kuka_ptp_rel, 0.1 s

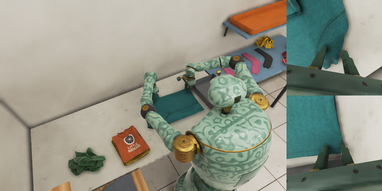R joints 116 32 -117 88 -102 82 -56, 574 -191 825, 0 0 -100, 99 -10 0, 29. L joints 92 8 -74 49 109 -114 7, 657 93 830, 0 -1 -100, 94 35 0, 41. Torso joints 210. Base. Camera -152 554 1914, 59 -29 -75, -50 -86 -6

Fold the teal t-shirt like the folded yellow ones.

R: PTP_REL {A1 -0.36, A2 -0.16, A3 -0.01, A4 -0.18, A5 -0.11, A6 -0.27, A7 0.17}
L: PTP_REL {A1 -0.37, A2 0.01, A3 -0.01, A4 -0.18, A5 -0.48, A6 0.49, A7 -0.44}
